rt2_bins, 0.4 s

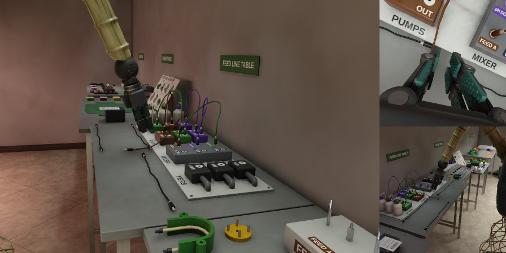R 718 -197 108, 32 -3 -95, -10 -99 0, 20. Camera 215 -1279 378, 54 82 -22, 84 -54 4

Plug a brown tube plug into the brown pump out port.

0 121 150 104 131 162 105 209
